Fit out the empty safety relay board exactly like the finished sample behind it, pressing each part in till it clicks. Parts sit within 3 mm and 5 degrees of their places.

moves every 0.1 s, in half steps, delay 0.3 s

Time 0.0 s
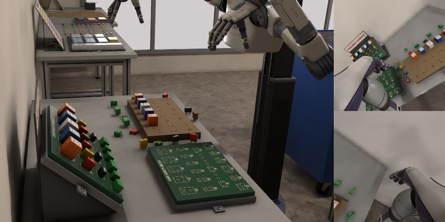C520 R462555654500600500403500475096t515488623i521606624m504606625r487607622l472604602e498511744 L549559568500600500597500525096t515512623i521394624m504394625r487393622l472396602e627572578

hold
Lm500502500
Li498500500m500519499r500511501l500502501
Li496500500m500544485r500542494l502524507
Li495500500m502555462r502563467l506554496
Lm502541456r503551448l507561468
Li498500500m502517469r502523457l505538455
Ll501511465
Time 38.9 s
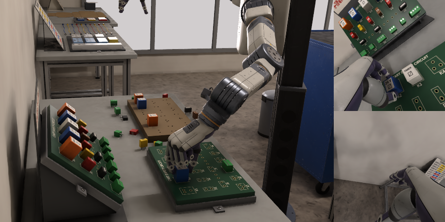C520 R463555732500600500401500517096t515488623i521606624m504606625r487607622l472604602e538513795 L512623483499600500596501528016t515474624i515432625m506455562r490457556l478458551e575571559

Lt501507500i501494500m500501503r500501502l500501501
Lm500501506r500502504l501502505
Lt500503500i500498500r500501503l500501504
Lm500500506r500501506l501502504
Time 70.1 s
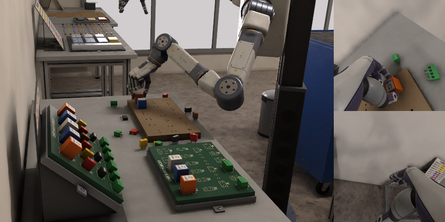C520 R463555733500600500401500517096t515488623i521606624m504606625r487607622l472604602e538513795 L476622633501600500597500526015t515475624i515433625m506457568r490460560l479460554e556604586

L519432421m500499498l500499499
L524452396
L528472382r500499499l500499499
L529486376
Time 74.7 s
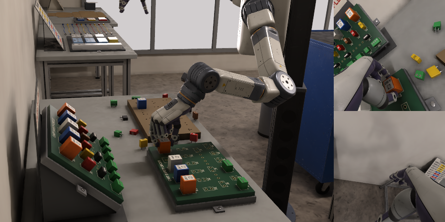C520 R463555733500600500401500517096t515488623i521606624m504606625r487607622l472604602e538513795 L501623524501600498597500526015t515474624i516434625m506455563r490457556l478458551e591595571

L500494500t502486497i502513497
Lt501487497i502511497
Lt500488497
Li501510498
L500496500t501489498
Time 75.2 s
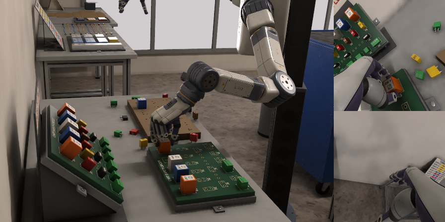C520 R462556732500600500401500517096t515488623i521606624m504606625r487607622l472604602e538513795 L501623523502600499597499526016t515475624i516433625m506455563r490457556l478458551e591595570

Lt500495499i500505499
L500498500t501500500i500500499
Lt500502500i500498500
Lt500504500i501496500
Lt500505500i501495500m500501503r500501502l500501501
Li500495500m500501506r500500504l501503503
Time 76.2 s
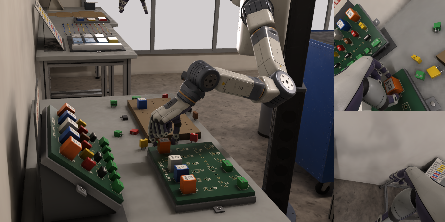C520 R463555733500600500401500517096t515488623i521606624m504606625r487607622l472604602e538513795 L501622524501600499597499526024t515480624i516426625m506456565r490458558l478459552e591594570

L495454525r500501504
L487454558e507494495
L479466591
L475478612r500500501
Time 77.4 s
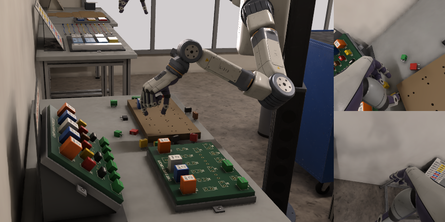C520 R463555733500600500401500517096t515488623i521606624m504606625r487607622l472604602e538513795 L492613563501600498597499526025t515481624i515425625m506457574r490460566l479461559e591598573

L473502624
L472502620
L475504612500500502500
L476506602
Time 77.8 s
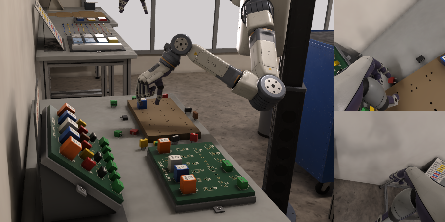C520 R463555733500600500401500517096t515488623i521606624m504606625r487607622l472604602e538513795 L487613584501600499597500526025t515481624i515425625m506457574r490460566l479461559e583599574

L482510585
L484514568502500500500
L490518548
L493520525
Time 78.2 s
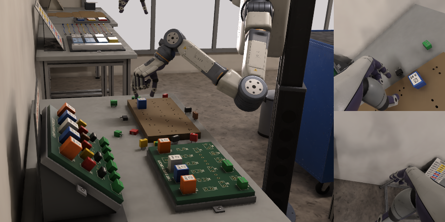C520 R463555733500600500401500517096t515488623i521606624m504606625r487607622l472604602e538513795 L482614609500600499596500527025t515481624i515425625m506457574r490460566l479461559e570601577

L499516510
L500510502
hold
hold
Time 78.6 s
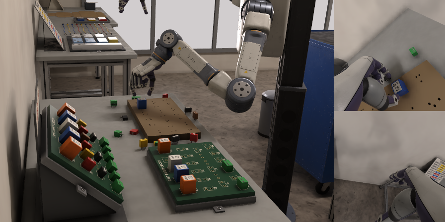C520 R463555733500600500401500517096t515488623i521606624m504606625r487607622l472604602e538513795 L479617619500600499596500527025t515481624i515425625m506457574r490460566l479461559e565605582

hold
L500510500
L502518500
L502526500
L502526498
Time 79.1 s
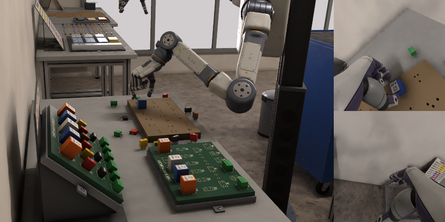C520 R463555733500600500401500517096t515488623i521606624m504606625r487607622l472604602e538513795 L479618619500600499596500527025t515481624i515425625m506457574r490460566l479461559e565605582

L500522500
L500516500
hold
hold
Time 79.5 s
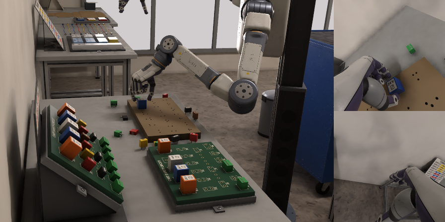C520 R463555733500600500401500517096t515488623i521606624m504606625r487607622l472604602e538513795 L480622619500600499596500527025t515481624i515425625m506457574r490460566l479461559e567606583

hold
Lt500495500i500504500
hold
Li500504500
Lt500496500i500504500
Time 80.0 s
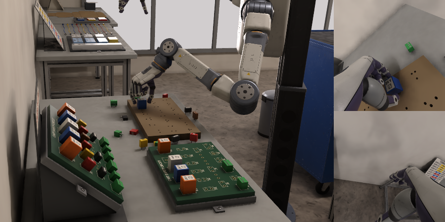C520 R463555733500600500401500517096t515488623i521606624m504606625r487607622l472604602e538513795 L480624619500600500596500526025t515481624i515425625m506457574r490460566l479461559e568606583

Li500504500
Lt500496500i499504500
Lt500499500i500502500
Lt501493498i501507498m500500499r500499498l500500499
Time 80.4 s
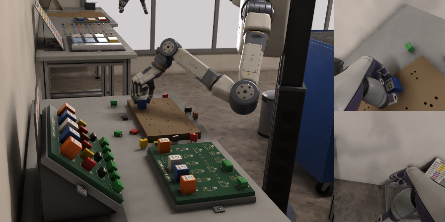C520 R463555733500600500401500517096t515488623i521606624m504606625r487607622l472604602e538513795 L480624619500600500596500527018t515476624i516430625m506457574r490460566l479461559e568606583

Lt501488497i502513497m500500497r500500497l500500497
Lt501486496i502513496l501500497
Li502514497m500500497r500500497
L500492500t501486497m500500497r500500497l501499497
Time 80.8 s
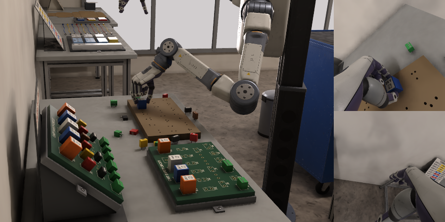C520 R463555733500600500401500517096t515488623i521606624m504606625r487607622l472604602e538513795 L480624619500600499596500526016t515475624i515431625m506457574r490460566l479461559e568606583

L500482500m500500497
L500466500i501514496m500500497r500500497l500500498
L502452496m500500497r500499497l500500498
L505432477
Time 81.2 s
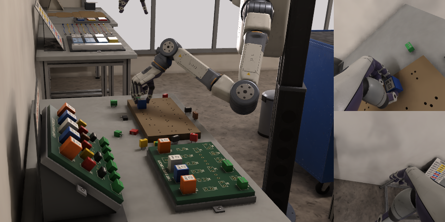C520 R463555733500600500401500517096t515488623i521606624m504606625r487607622l472604602e538513795 L480624619500600500596500527014t515474624i516432625m506457570r490460562l479461556e568606583

L511424454m500500497r500499498l500499498
L517432421
L524450396
L528474380m500499499r500499499l500499499
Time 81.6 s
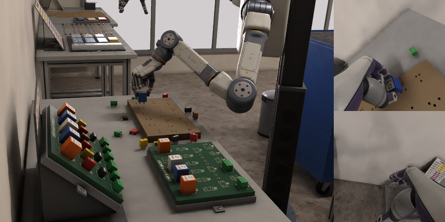C520 R463555733500600500401500517096t515488623i521606624m504606625r487607622l472604602e538513795 L480615618500600500596500527014t515474624i516432625m506457566r490459558l479460553e565604581

L529488376
L531498373500500500500
L529500374m500499499r499499499l500499500
L529500372
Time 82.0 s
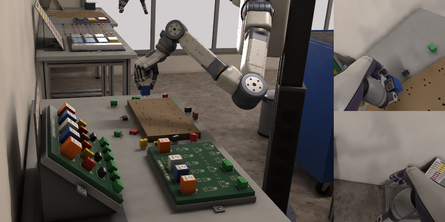C520 R463555733500600500401500517096t515488623i521606624m504606625r487607622l472604602e538513795 L484605600500600500596500526015t515474624i516432625m506456564r490459557l478459552e572598574

L529500374
L531500373
L529500374
L529500374
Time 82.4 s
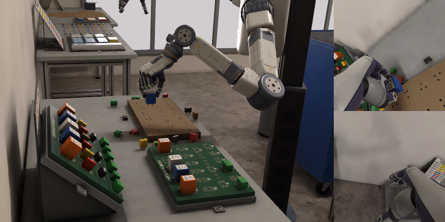C520 R463555733500600500401500517096t515488623i521606624m504606625r487607622l472604602e538513795 L489604576500600500596500526015t515474624i516432625m506455563r490458556l478458551e584598573

L529500374
L529500374
L529502374
L527508378
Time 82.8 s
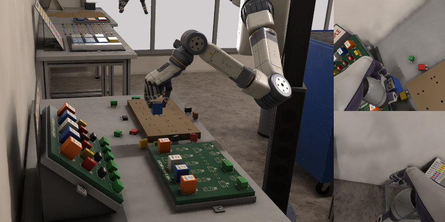C520 R463555733500600500401500517096t515488623i521606624m504606625r487607622l472604602e538513795 L495605551500600500596500526015t515474624i516432625m506455562r490457556l478458551e588597572

L528516384
L524528400
L518540419
L510550450
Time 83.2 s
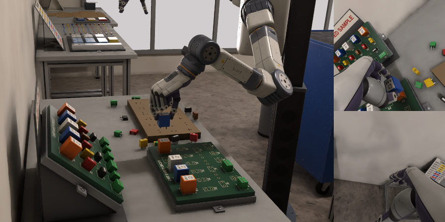C520 R463555733500600500401500517096t515488623i521606624m504606625r487607622l472604602e538513795 L501605527500600500596500526015t515474624i516432625m506455562r490457556l478458551e588592568

L503552477
L502546496
L500532500
L500516500
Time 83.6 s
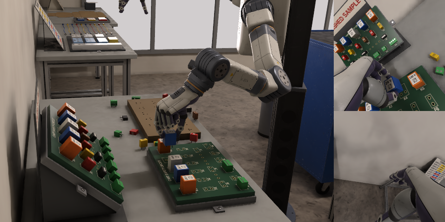C520 R463555733500600500401500517096t515488623i521606624m504606625r487607622l472604602e538513795 L505612510500600500596500526015t515474624i516432625m506455562r490457556l478458551e585589567

hold
hold
L500500502
hold
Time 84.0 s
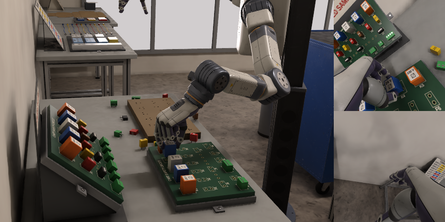C520 R463555733500600500401500517096t515488623i521606624m504606625r487607622l472604602e538513795 L505619510500600500596500526015t515474624i516432625m506455562r490457556l478458551e585592568

L500502502e506496499
L500504502
L500506502
L500508500
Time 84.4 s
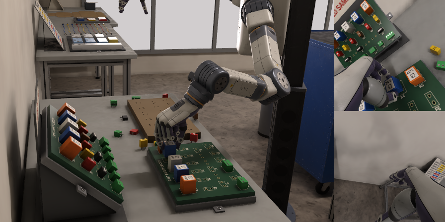C520 R463555733500600500401500517096t515488623i521606624m504606625r487607622l472604602e538513795 L505619510500600500596500527015t515474624i516432625m506455562r490457556l478458551e586592568

L500510500
L500512500
L500512500
hold
